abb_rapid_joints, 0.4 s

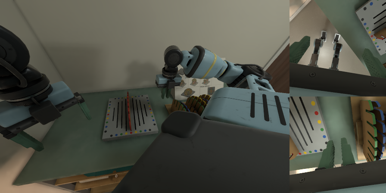R joints 12 86 28 125 95 -102 72, 352 -440 185, 0 2 -100, -62 -78 -2, 16. L joints 135 8 -85 92 -72 97 -94, 431 -31 280, 0 0 -100, 0 -100 0, 110. Torso joints 406. Base. Head -49 40. Camera 170 -64 520, 50 -57 -64, -75 -66 0
T_ROB_R: MoveAbsJ [11.5,86.2,28.2,124.7,95.2,-102.1,72.4], vmax, fine, tool0;
T_ROB_R: g_MoveTo 15.5;
T_ROB_L: MoveAbsJ [134.6,8.4,-84.8,92.2,-71.9,96.7,-94.2], vmax, fine, tool0;
T_ROB_L: g_MoveTo 110.0;
Set_torso [405.6];
Set_base [0.0,0.0,0.0];
Set_head [-48.7,40.1];

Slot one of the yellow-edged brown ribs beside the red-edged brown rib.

T_ROB_R: MoveAbsJ [-5.9,72.3,54.3,128.0,91.1,-115.1,64.3], vmax, fine, tool0;
T_ROB_L: MoveAbsJ [134.7,8.4,-84.8,92.2,-71.9,96.8,-94.2], vmax, fine, tool0;
Set_base [-0.1,0.0,0.0];
